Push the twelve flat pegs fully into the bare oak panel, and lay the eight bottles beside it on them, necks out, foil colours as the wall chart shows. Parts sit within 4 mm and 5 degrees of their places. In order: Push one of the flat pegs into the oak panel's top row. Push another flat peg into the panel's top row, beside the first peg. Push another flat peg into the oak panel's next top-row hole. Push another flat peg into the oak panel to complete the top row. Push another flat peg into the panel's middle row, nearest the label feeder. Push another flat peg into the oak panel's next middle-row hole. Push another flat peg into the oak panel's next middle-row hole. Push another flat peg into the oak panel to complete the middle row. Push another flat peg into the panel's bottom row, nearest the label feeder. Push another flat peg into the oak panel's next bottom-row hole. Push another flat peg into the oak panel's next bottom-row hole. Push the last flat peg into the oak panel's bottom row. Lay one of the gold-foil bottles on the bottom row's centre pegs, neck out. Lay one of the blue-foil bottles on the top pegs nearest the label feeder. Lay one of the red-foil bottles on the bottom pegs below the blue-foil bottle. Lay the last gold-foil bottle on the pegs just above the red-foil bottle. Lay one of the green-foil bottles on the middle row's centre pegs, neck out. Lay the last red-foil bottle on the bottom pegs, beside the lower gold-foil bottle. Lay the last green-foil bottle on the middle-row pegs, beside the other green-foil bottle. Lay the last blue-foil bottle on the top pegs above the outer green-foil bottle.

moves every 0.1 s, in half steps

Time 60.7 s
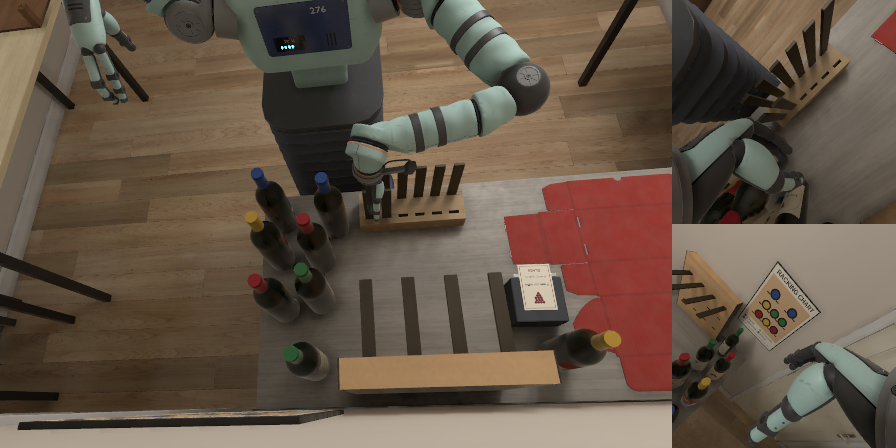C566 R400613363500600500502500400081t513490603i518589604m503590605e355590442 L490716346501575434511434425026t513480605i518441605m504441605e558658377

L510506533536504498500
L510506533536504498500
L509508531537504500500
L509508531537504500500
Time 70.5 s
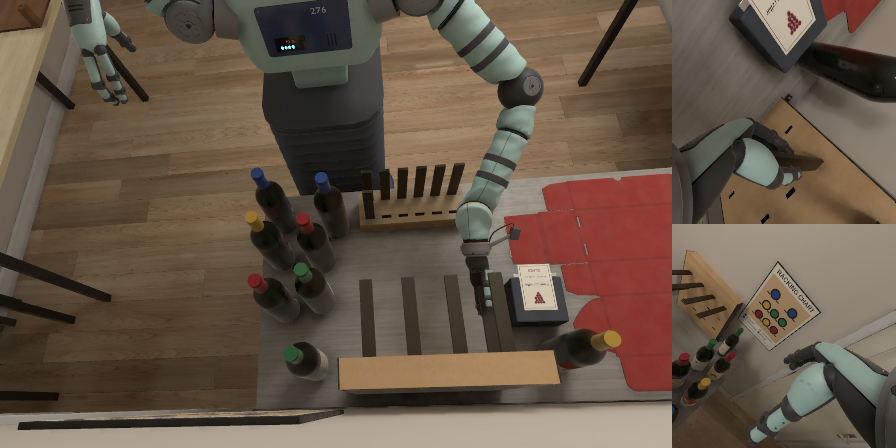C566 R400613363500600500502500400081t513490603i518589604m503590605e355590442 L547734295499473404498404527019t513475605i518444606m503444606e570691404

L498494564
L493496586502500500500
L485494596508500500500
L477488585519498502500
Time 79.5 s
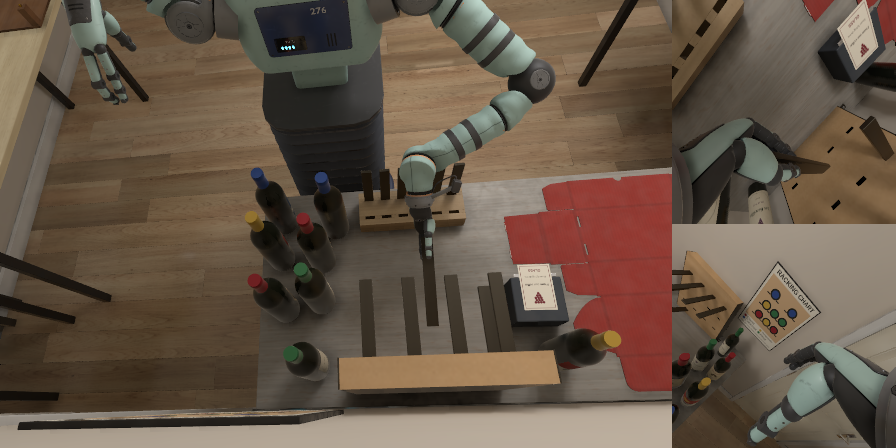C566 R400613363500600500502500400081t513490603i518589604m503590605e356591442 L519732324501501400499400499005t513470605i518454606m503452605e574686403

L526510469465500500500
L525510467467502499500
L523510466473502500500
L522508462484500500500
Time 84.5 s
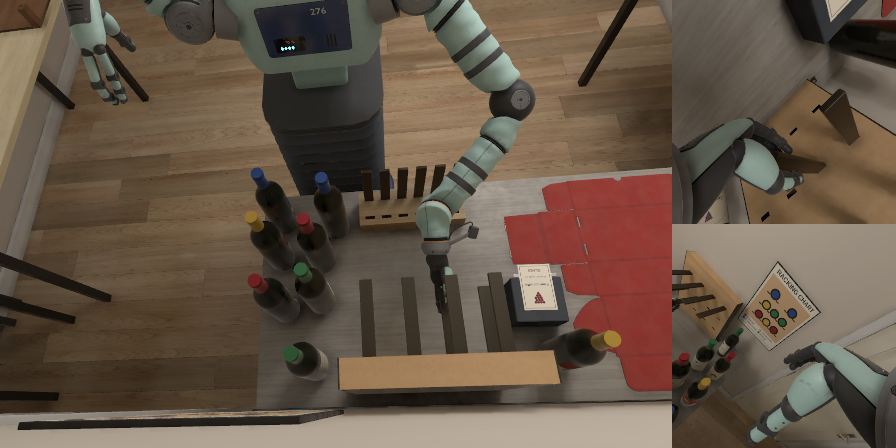C566 R400613363500600500502500400081t513490603i518589604m503590605e356591442 L526734299503477403503403523026t512480605i518441605m504442605e565690396

L501494586506500501500
L504492598513500501500
L504488587521500501500
L506484569529500500500
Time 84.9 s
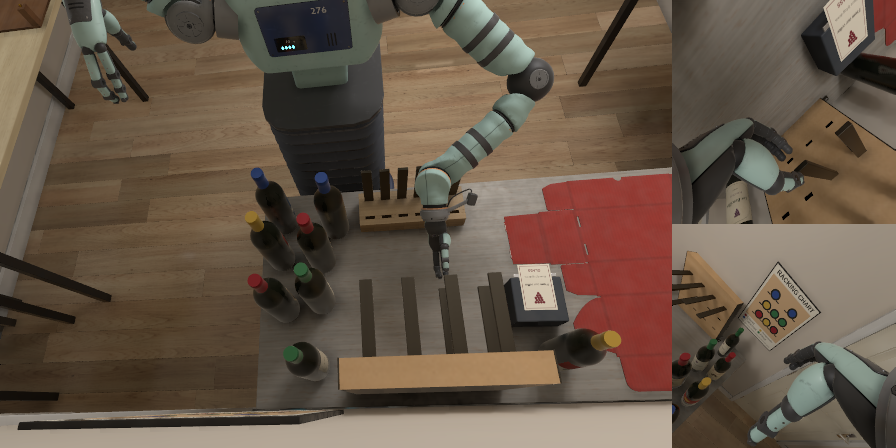C566 R401613363500600500502500400081t513490603i518589604m503590605e356591442 L527733318503490401504401511026t512480605i518441606m504441605e574687405

L507484556535500500500
L507482550537500500500
L509480547537502500500
L509480547537502500500
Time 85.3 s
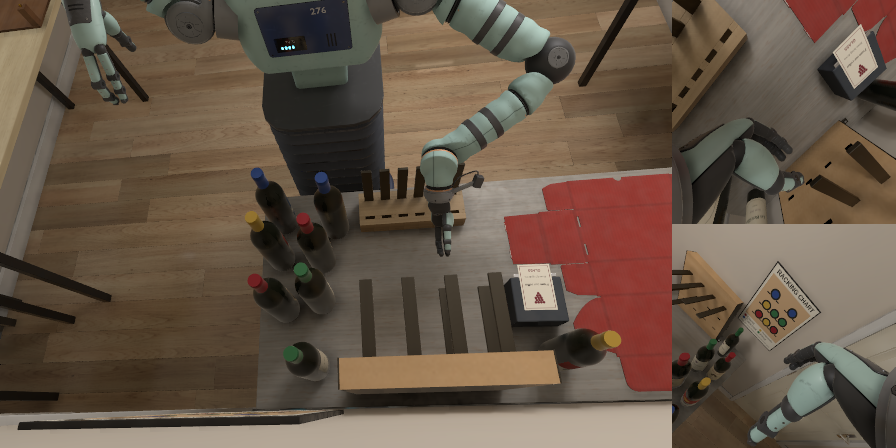C566 R400613363500600500502500400081t513490603i518589604m503590605e356591442 L529731329502517401504401483026t512480605i518441606m504441605e581675406

L508480545537500502500
L510478545539500501500
L510478545539500499500
L510480545537500500500
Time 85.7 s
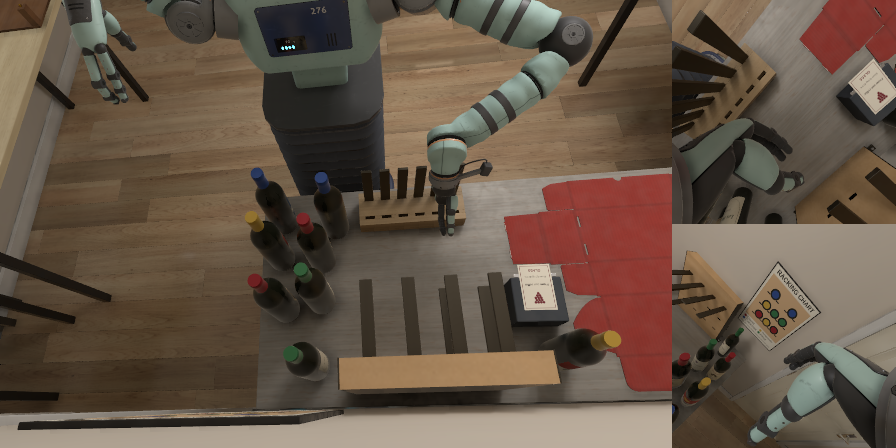C566 R401613363500600500502500400081t513490603i518589604m503590605e356591442 L531728339502544410504410456026t512480605i518441606m504441605e584663406

L510480543537502500500
L512480542539502499500
L512480542539500501500
L512480542537500502500
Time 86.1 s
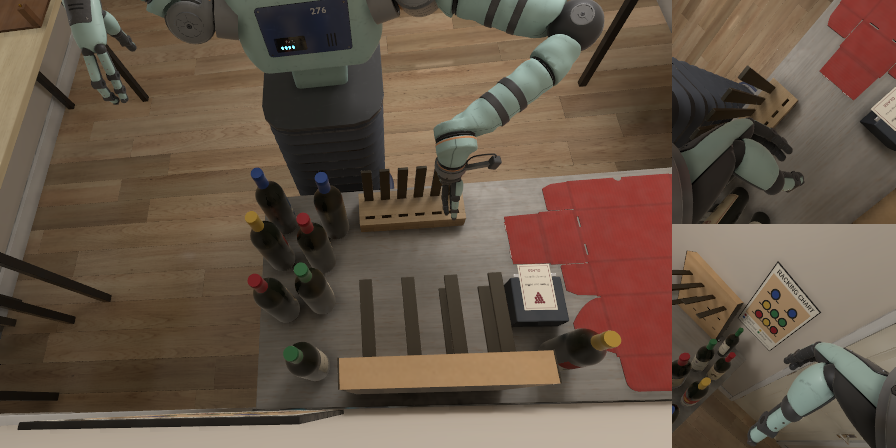C566 R401613363500600500502500400081t513490603i518589604m503590605e356591442 L534725349501567426504426433026t512480605i518441606m504441605e585654406

L512482542537500500500
L512486542539500499500
L512488542539500499500
L512488542537502500500
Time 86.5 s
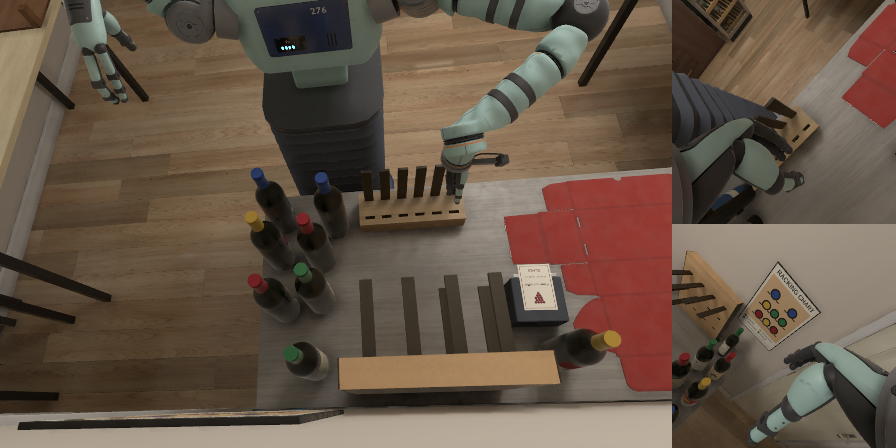C566 R401613363500600500502500400081t513490603i518589604m503590605e356591442 L536723359501585447504447415026t512480605i518441606m504441605e585649406

L512488542537502500500
L512490544539500499500
L512494544539500499500
L512496544537500500500
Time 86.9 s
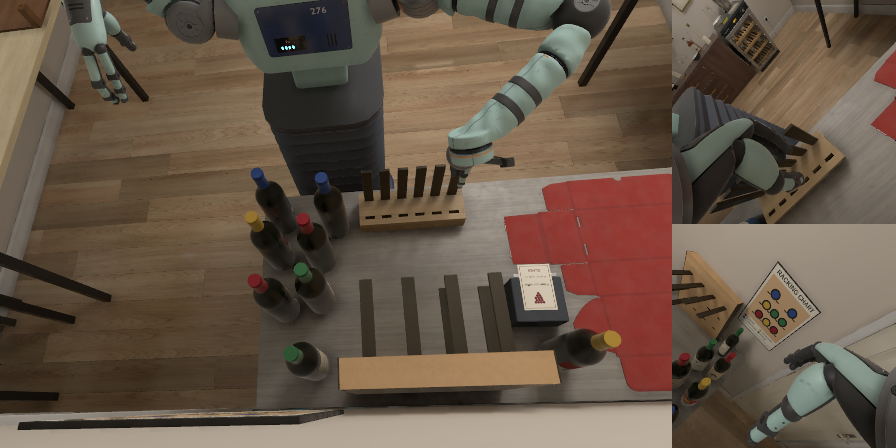C566 R401613363500600500502500400081t513490603i518589604m503590605e356591442 L539722369500596473503473404026t512480605i518441606m504441605e584647405

L513498546537500500500
L513500548537502500500
L513508548531502499500
L511516547520500499500
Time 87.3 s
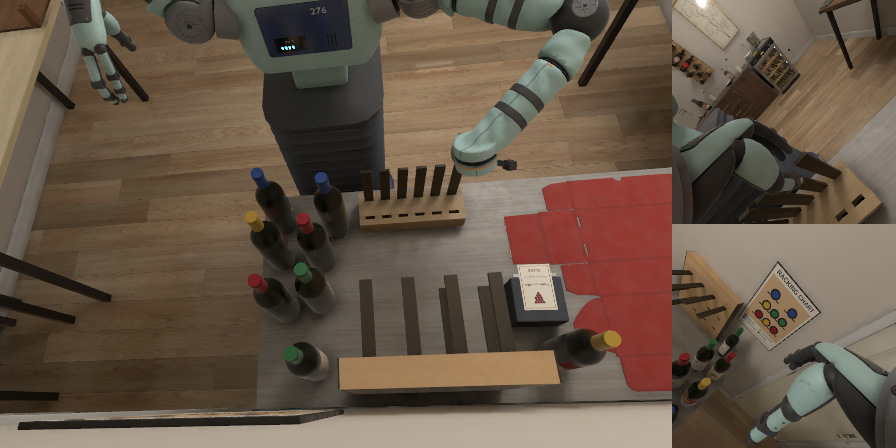C566 R401613363500600500502500400081t513490603i518589604m503590605e356591442 L542724380500600497502497400026t512480605i518441606m504441605e584648404

L508514533510500500500
L503504514504500501500
hold
hold
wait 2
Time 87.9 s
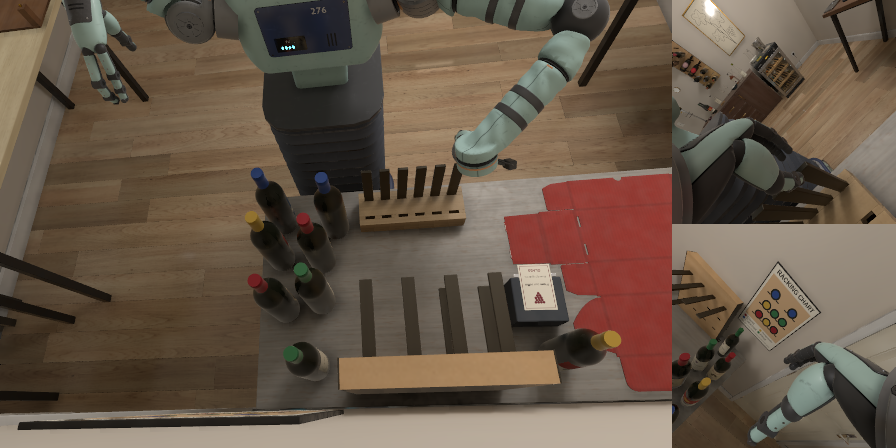C566 R401613363500600500502500400081t513490603i518589604m503590605e356591442 L543725383500600500502500400026t512480605i518441606m504441605e584649405

L499520502
L499542502
L500554502
L500556502
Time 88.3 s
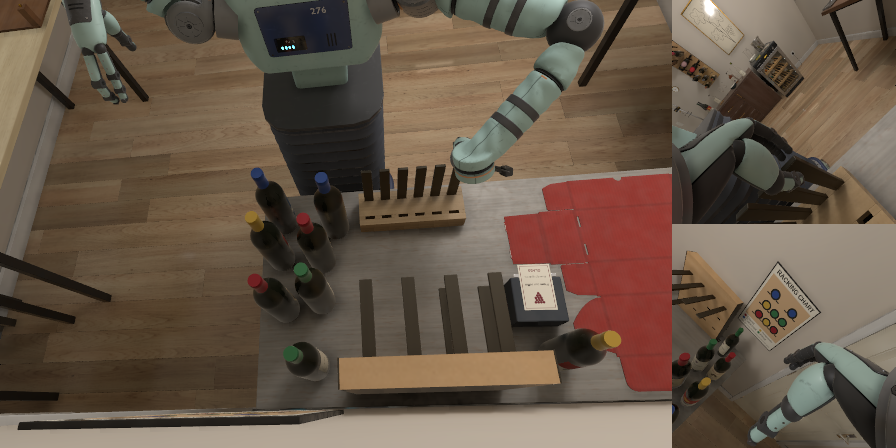C566 R401613363500600500502500400081t513490603i518589604m503590605e356591442 L543734383500600501502501400026t512480605i518441606m504441605e583654404

L499548502
L499538502
L500520502
hold
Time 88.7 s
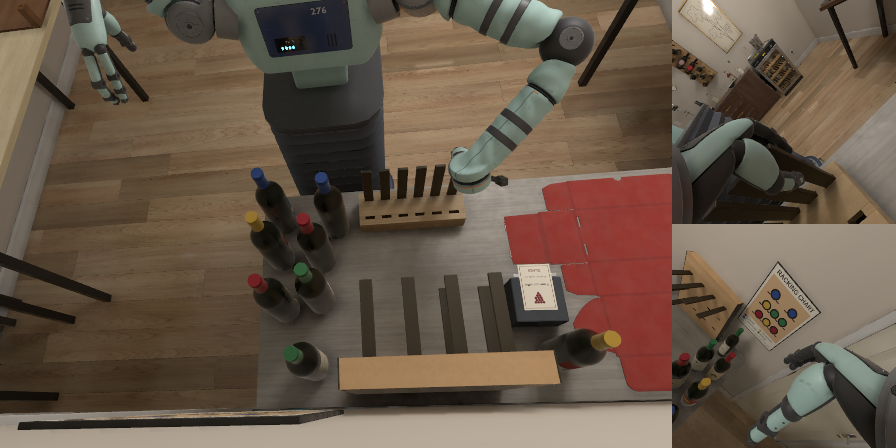C566 R401613363500600500502500400081t513490603i518589604m503590605e356591442 L543743383500600501502501400026t512480605i518441606m504441605e582660402

L499496502
Lt500495500i500504500m500503500
Lt500493500i500506500m500505500
Lt500493500i500506500m500505500
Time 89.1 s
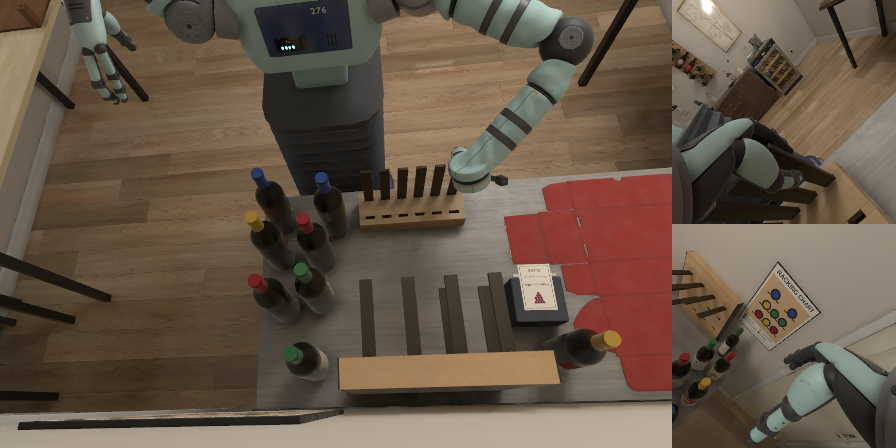C566 R401613363500600500502500400081t513490603i518589604m503590605e356591442 L543743383500600500502500400020t513476605i518444606m504444605e582660402

Lt500494500i500506500m500505500
Lt500494500i500506500m500505500
Lt500494500i500506500m500505500
Lt500494500i500507500m500505500
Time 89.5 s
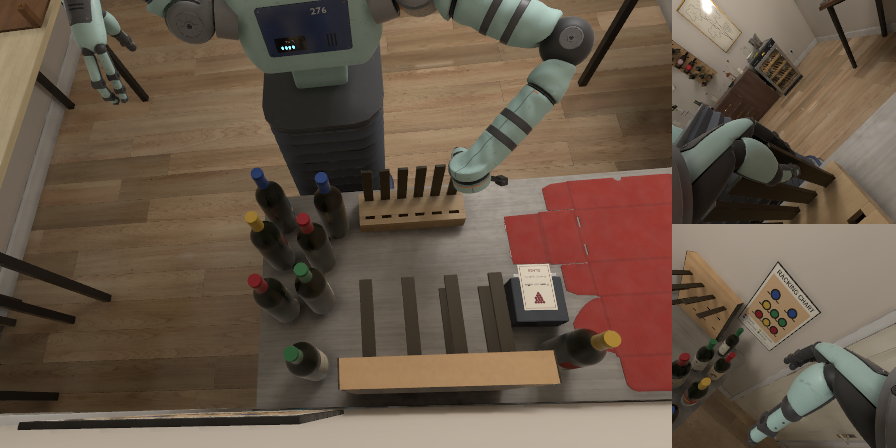C566 R401613363500600500502500400081t513490603i518589604m503590605e356591442 L543743383500600500502500400007t513470605i518451606m504450605e582660402

Lt500499499i499502499m500505499
Lt500496499i499504499m500501500
Lt501492497i499505498m500501499
L499494502m500500499
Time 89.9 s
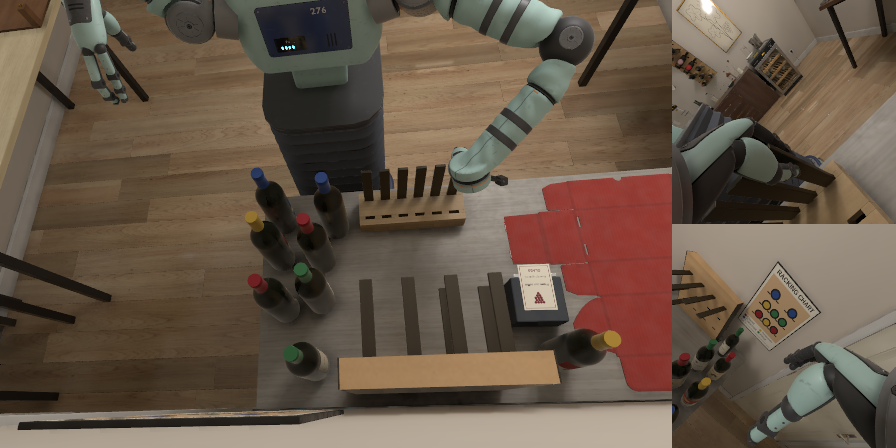C566 R401613363500600500502500400081t513490603i518589604m503590605e356591442 L543743383500600500502500400005t512470605i518453606m504452606e582660402

L499474502
L500450500m500502499
L500438492498500499500
L501436479492500500500e502454501
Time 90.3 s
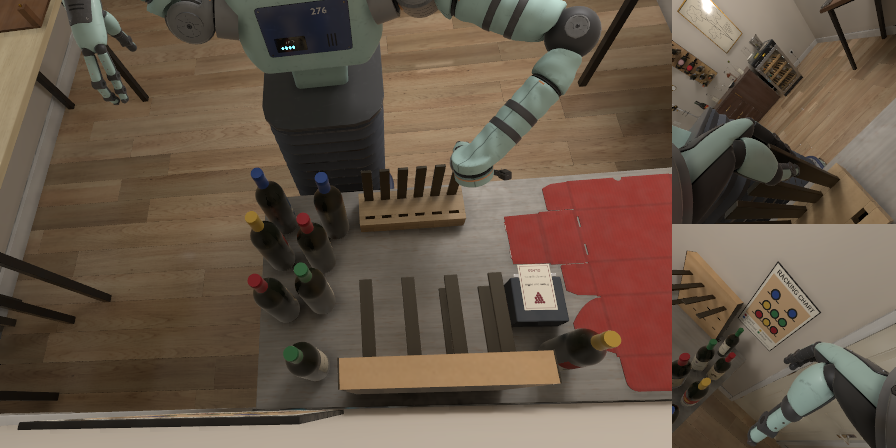C566 R401613363500600500502500400081t513490603i518589604m503590605e356591442 L543734382500600499502499400005t512469605i518452606m504451605e583654404

L501452461482500500500e500466500
L500474449471500499500
L498486449467500499500
L496490456465500500500
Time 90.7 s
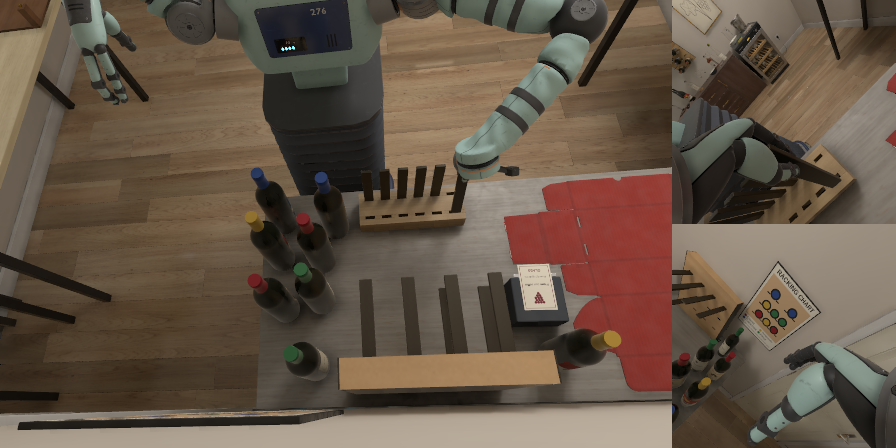C566 R400613363500600500502500400081t513490603i518589604m503590605e356591442 L543727371500598480502480402005t512469605i518452606m504451605e584649405

L491494461465500500500
L487496462463500498500
L485496460463500498500
L481498461463500500500
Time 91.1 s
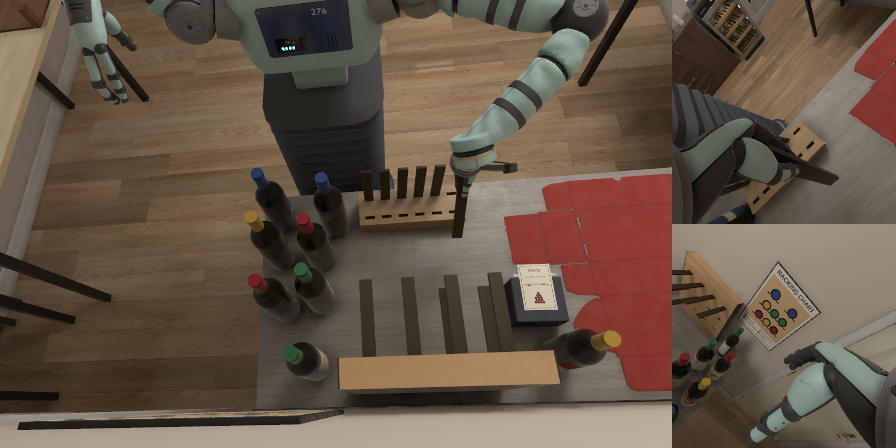C566 R401613363500600500502500400081t513490603i518589604m503590605e356591442 L541727360501589454502454411005t512469605i518453606m504451605e585650406

L475500463463500500500
L473502465463500500500
L472502467463500500500
L470502468465500498500
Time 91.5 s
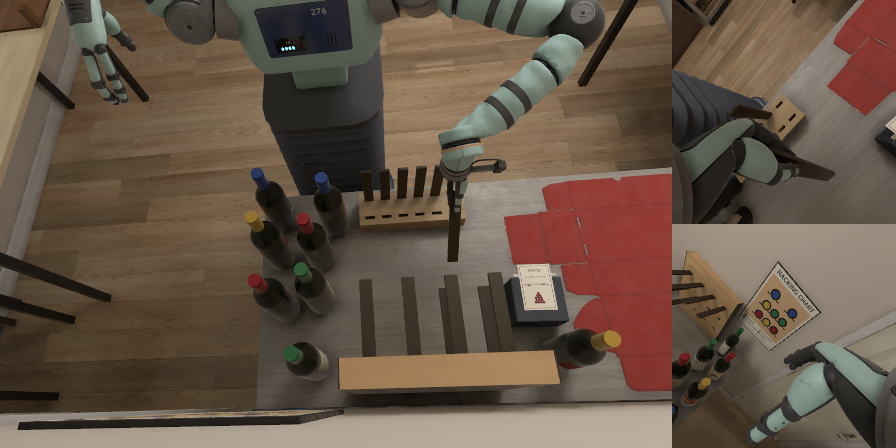C566 R401613363500600500502500400081t513490603i518589604m503590605e356591442 L536727351502573432502432427005t512469605i518453606m504451605e585654406

L468504468463500498500
L468506468463500500500
L466506469463500500500
L464506469463500500500
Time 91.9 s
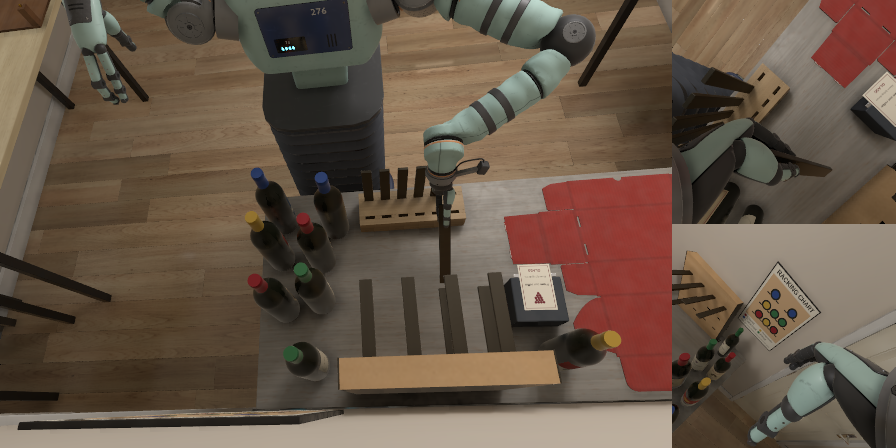C566 R401613363500600500502500400081t513490603i518589604m503590605e356591442 L529728342502552415501415448005t512469605i518453606m504451605e582661403

L464508469463500500500
L466510469463500498500
L466510469463500498500
L466510469463500500500
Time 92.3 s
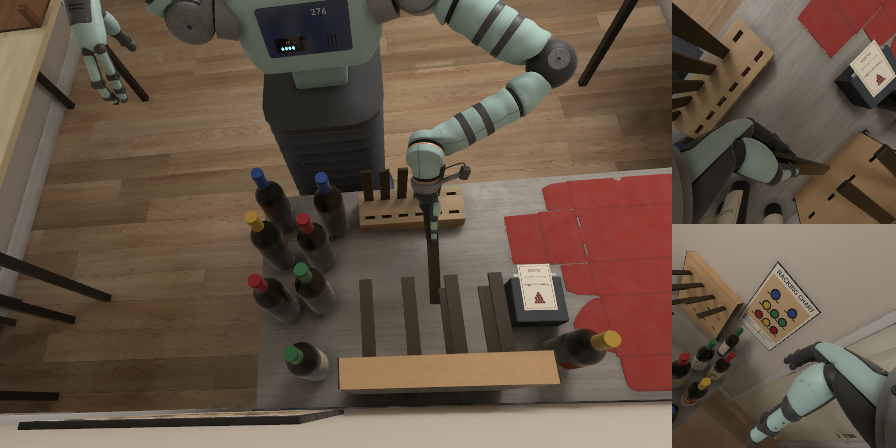C566 R401613363500600500502500400081t513490603i518589604m503590605e356591442 L521730334502527404500404473005t512469605i518453606m504451605e578672400

L466510469463500500500
L466510469463500498500
L468510468463500498500t500493498
L468512466463500500500
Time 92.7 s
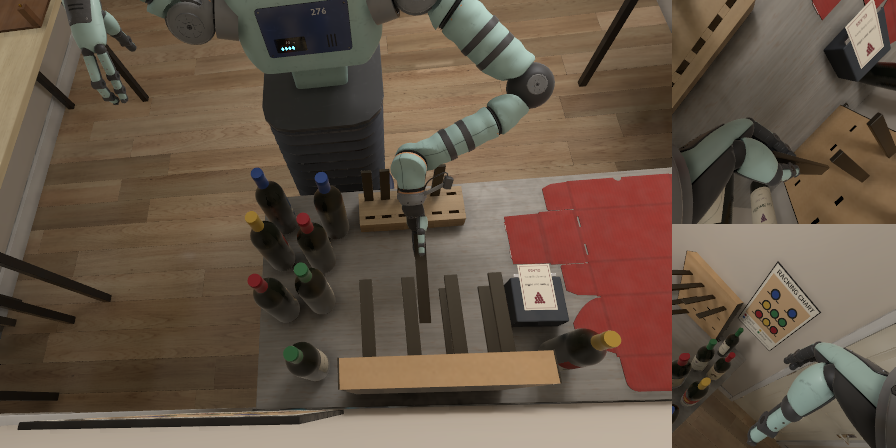C566 R400613363500600500502500400081t513490603i518589604m503590605e356591442 L514732326503500400500400500005t512469605i518453606m504451605e571685399

L467512463463502500500
L466512461467502499500
L468512460475500500500
L474508459484500500500
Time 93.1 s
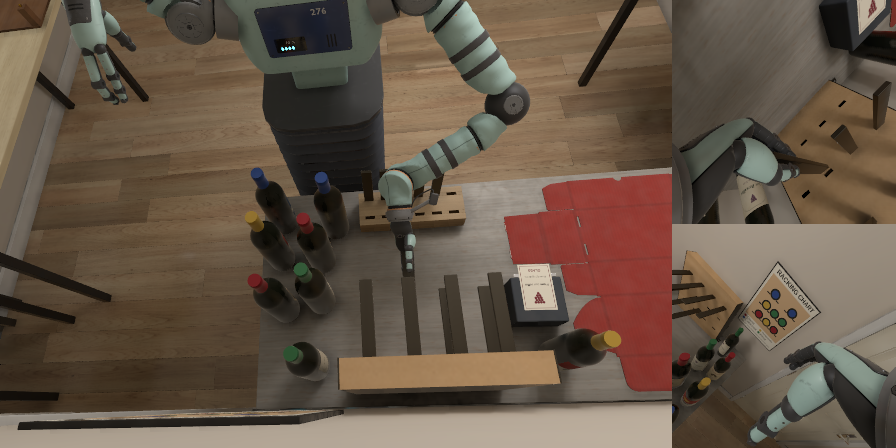C566 R400613363500600500502500400081t513490603i518589604m503590605e356591442 L507734316502477403500403523005t512470605i518453606m504451605e562694396

L486502466
L495500477
L500498484
L502498489
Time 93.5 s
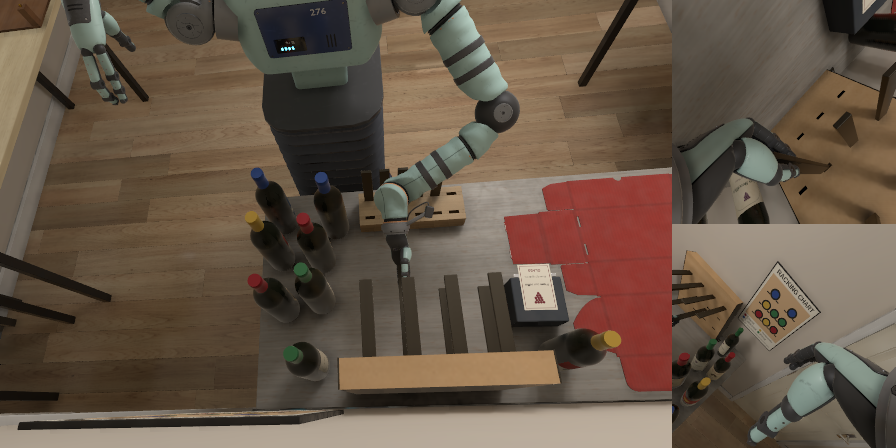C566 R400613363500600500502500400081t513490603i518589604m503590605e356591442 L505735310502474404499403526005t512470605i518453606m504451605e558695393

hold
L500496500
hold
L500496502498500500500
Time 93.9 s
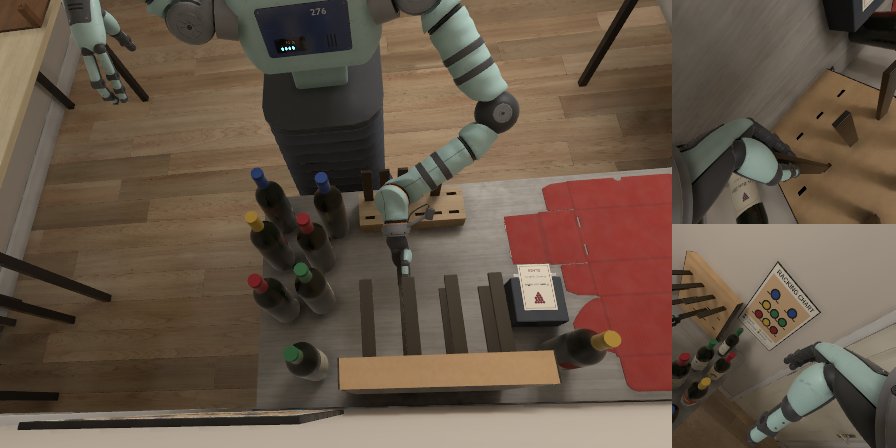C566 R400613363500600500502500400081t513490603i518589604m503590605e356591442 L505735309502474404500403526005t512470605i518453606m504451605e557695392

hold
hold
L504498501499500506500
L506500499499500513500
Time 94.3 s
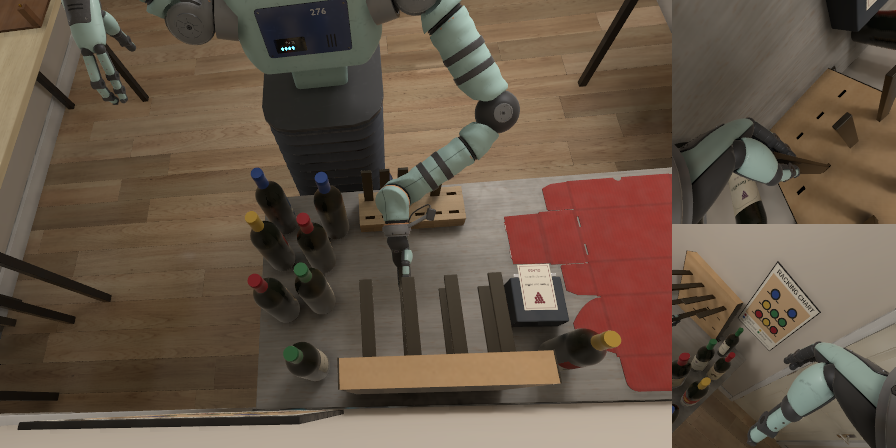C566 R400613363500600500502500400081t513490603i518589604m503590605e356591442 L506735309503473404503404527005t512470605i518453606m504451605e558695393

L505500495498500511500
L503498493
hold
hold
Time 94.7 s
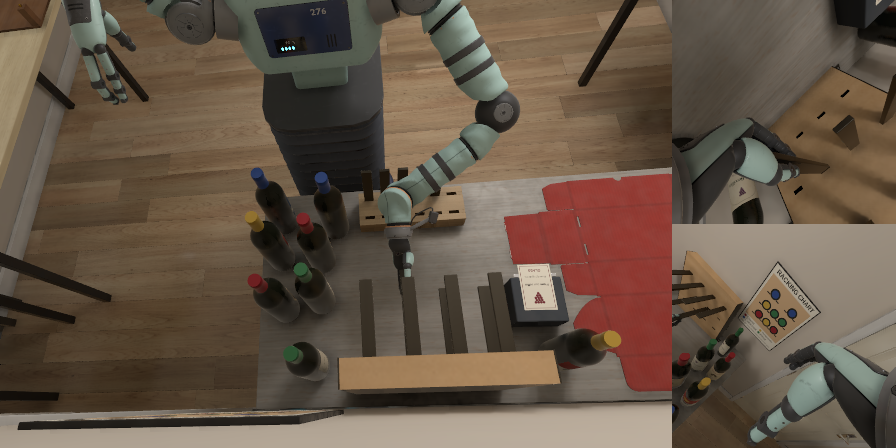C566 R400613363500600500502500400081t513490603i518589604m503590605e356591442 L506735307504473404506404527005t512470605i518453606m504451605e558695393

hold
L500496498
L499496494
L500498490
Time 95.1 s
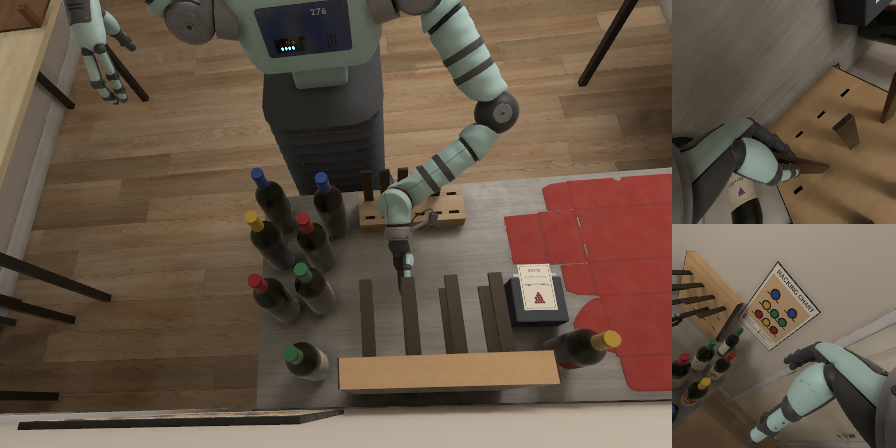C566 R400613363500600500502500400081t513490603i518589604m503590605e356591442 L506735306504473404506404527005t512470605i518453606m504451605e557695392

L499498488
L501496494
hold
L500496502
hold
L500496500500500500500t502491497i500506498
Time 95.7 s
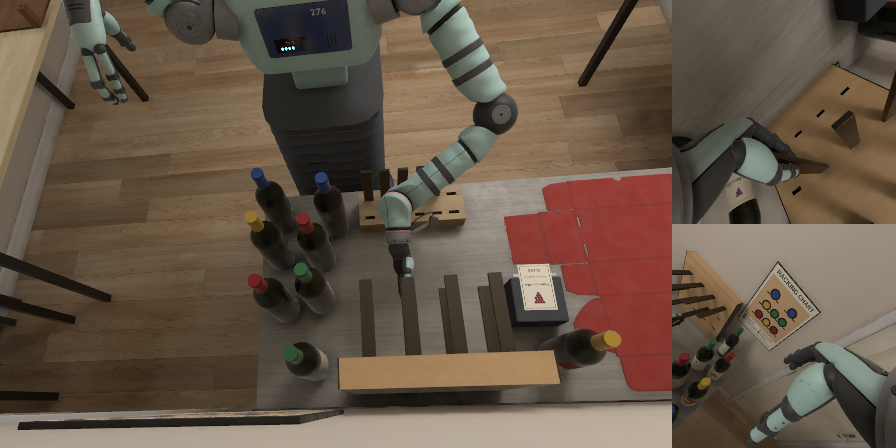C566 R400613363500600500502500400081t513490603i518589604m503590605e356591442 L506735304504473404506404527005t512470605i518453606m504451605e556694391

L500490492504498499500t502486496i500508497m500503499
L498486482506498501500t503483494i499510496m500504498
L498490472504500501500
L501494467i499511496
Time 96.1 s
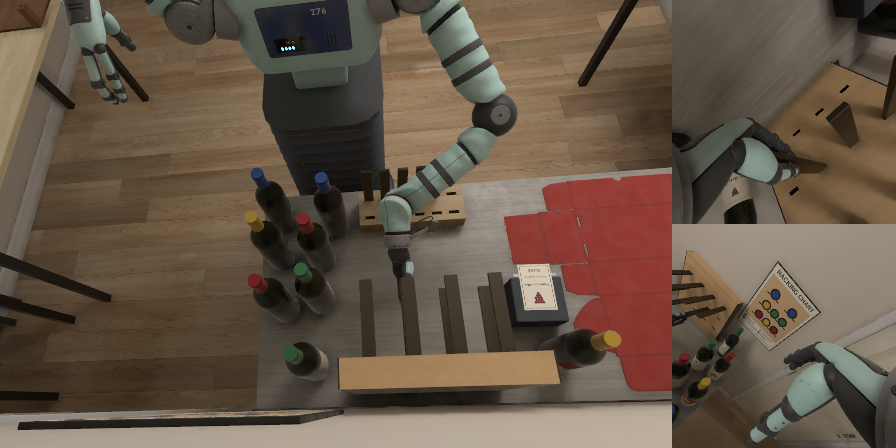C566 R400613363500600500502500400081t513490603i518589604m503590605e356591442 L506734300504477403506403524004t512469605i518453606m504452605e555692389

L501496469
L501496477t502488496i500508497m500503499
L501496487t500496499i499503499m500501500
L501496494t500501500i499499500m500499500
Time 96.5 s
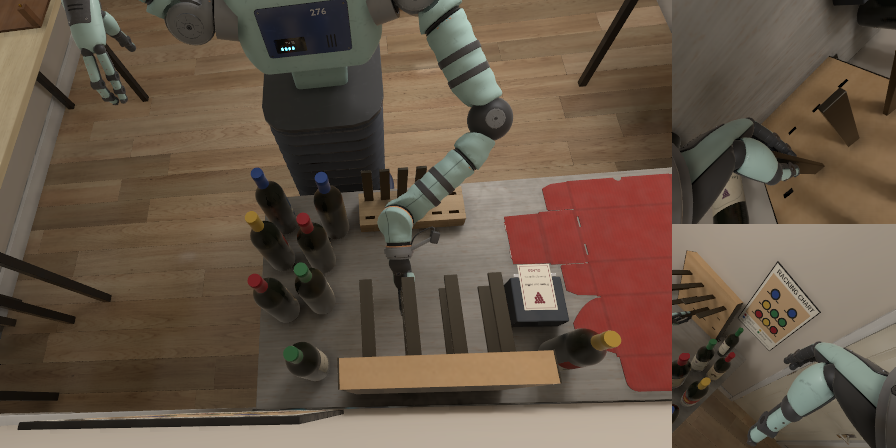C566 R400613363500600500502500400081t513490603i518589604m503590605e356591442 L506734295504477403506403523005t512469605i518453606m504452605e552691386

Lt500501500i499498500m500498500
Lt500501500i500498500m500498500
Lt500502500i500498500m500497500
Lt500506499i500493499m500495500
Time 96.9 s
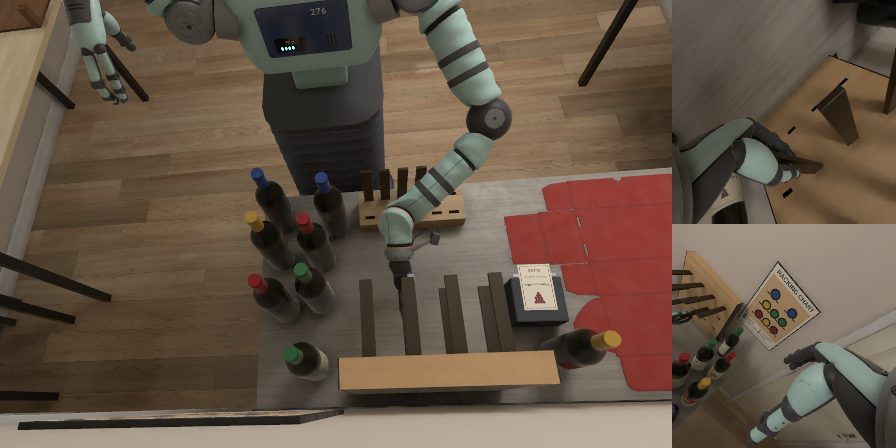C566 R400613363500600500502500400081t513490603i518589604m503590605e356591442 L506734294504477403506403524009t512471605i518450606m504449605e552691386

L499496504t501509499i500489499m500490500
L499496531i500492499m500493500
L501496566i500496500m500497500e529506526
L502494588504500501500
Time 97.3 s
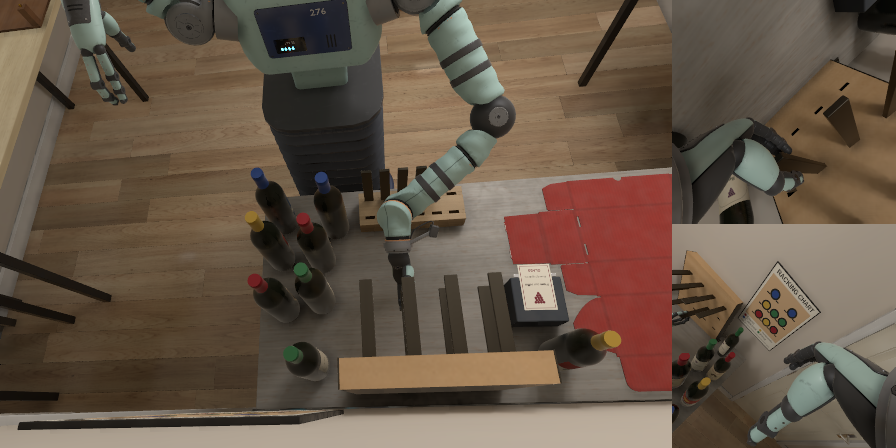C566 R400613363500600500502500400081t513490603i518589604m503590605e356591442 L506734301504477403506403523026t513480604i518441605m504441605e555692389

L504490598512500499500
L508488586522500499500
L512484569529500501500
L513482557535500500500
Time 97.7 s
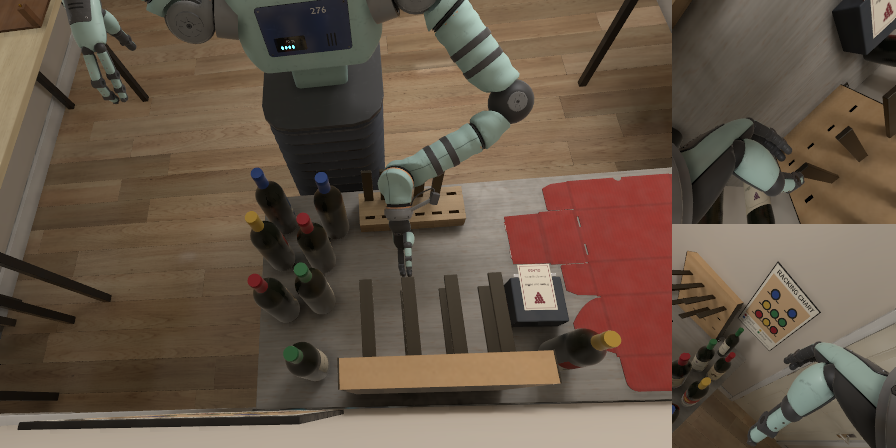C566 R400613363500600500502500400081t513490603i518589604m503590605e356591442 L507732319504493400506400508026t513480604i518441605m504441605e565690395

L511482549537502500500
L513480546537502500500
L515478546537500500500
L515478546537500500500
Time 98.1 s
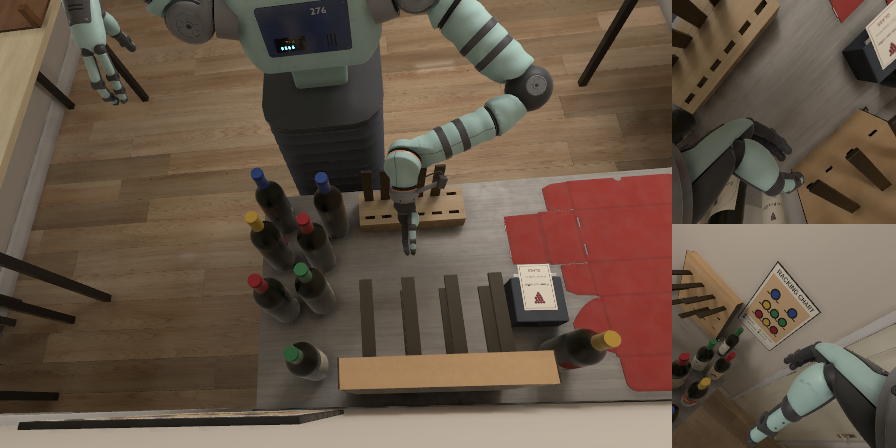C566 R400613363500600500502500400081t513490603i518589604m503590605e356591442 L510730330503520402506402480026t513480604i518441605m504441605e571680396

L515478546537502500500
L514478544537502500500
L516478543539500499500
L516478543539500499500
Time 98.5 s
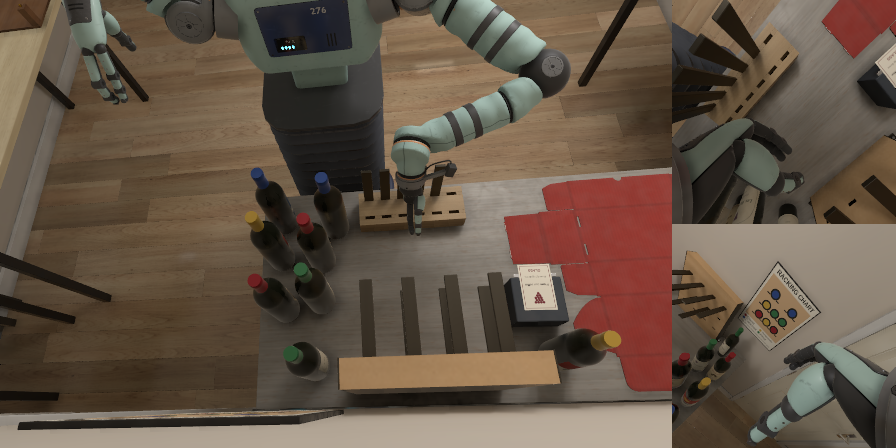C566 R400613363500600500502500400081t513490603i518589604m503590605e356591442 L513727340502547412506412453026t513480604i518441605m504441605e575670395

L516478542537500500500
L518480541537500502500
L518482543539502501500
L518484543539502499500
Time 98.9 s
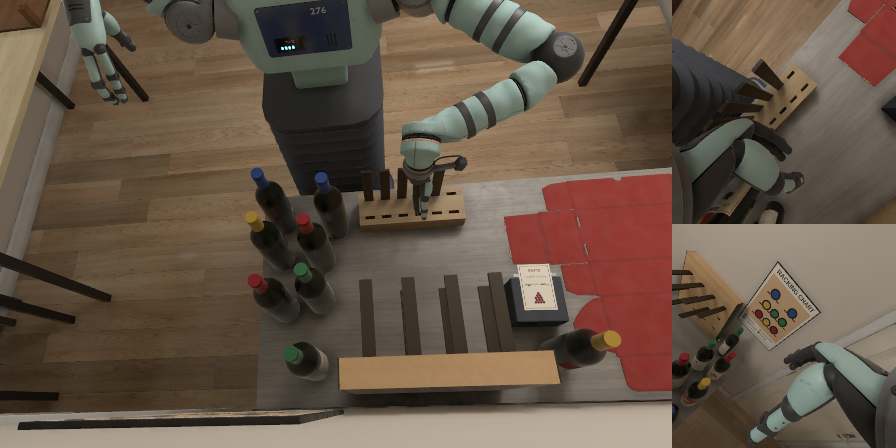C566 R400613363500600500502500400081t513490603i518589604m503590605e356591442 L517724350501569428505428431026t513480604i518441605m504441605e578661396

L518484543539502499500
L518486543539502499500
L520488543537500500500
L520490543537500500500
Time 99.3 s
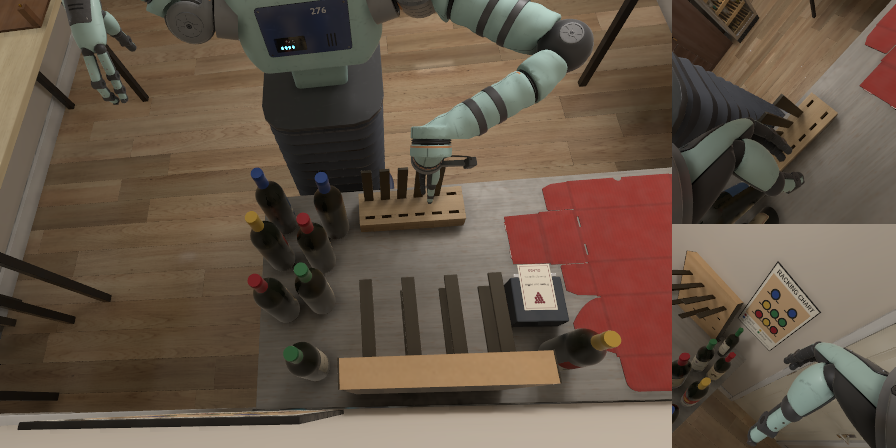C566 R400613363500600500502500400081t513490603i518589604m503590605e356591442 L521722360501587450504450413026t513480604i518441605m504441605e579655396

L521494545539500499500
L519496545539502499500
L519496545537502500500
L521498546537502500500
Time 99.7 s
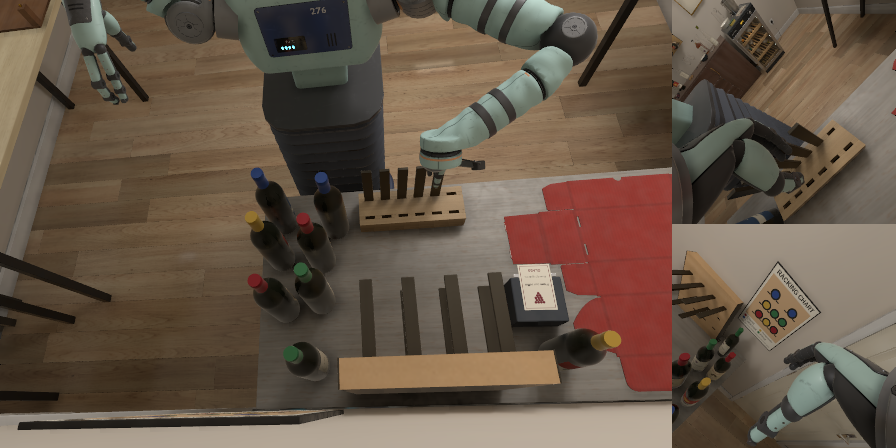C566 R400613363500600500502500400081t513490603i518589604m503590605e356591442 L526721370500597476503476403026t513480604i518441605m504441605e579652397

L524502550537500500500
L522510550531500499500
L521516548520500499500
L513512532510500500500
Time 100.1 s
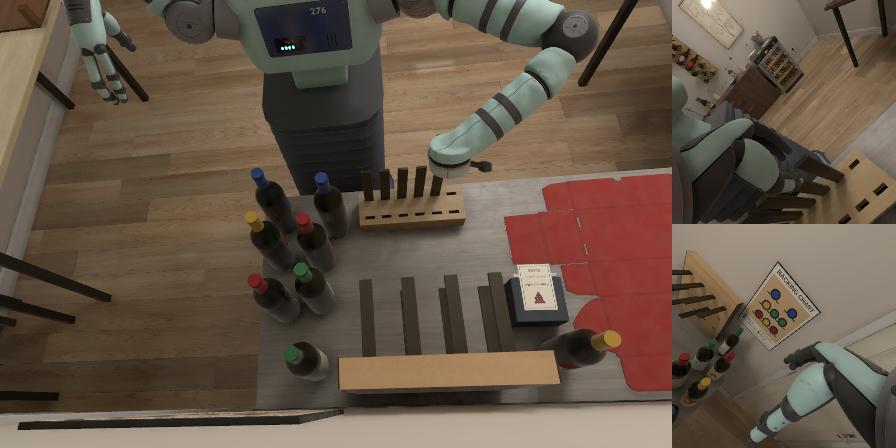C566 R400613363500600500502500400081t513490603i518589604m503590605e356591442 L531724381500600498503498400026t513480604i518441605m504441605e581653399

L503504514
hold
hold
hold
L500496502
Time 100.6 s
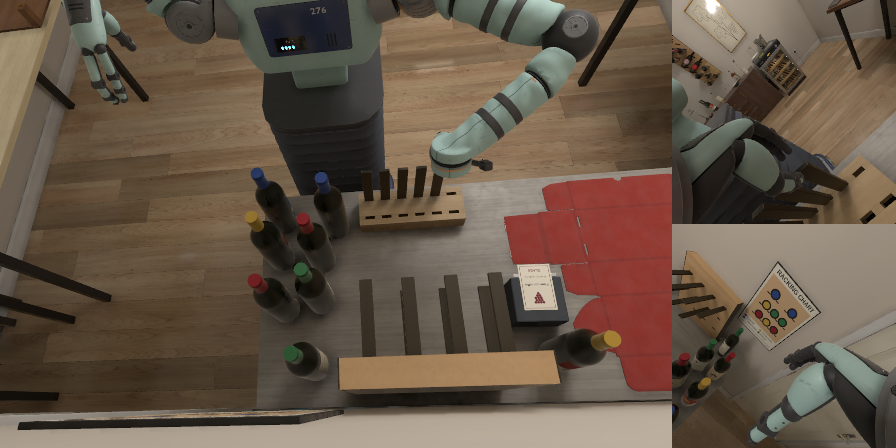C566 R400613363500600500502500400081t513490603i518589604m503590605e356591442 L531725383500600500503500400026t513480604i518441605m504441605e581653399

L500506502
L500526502
L500546502
L499556502
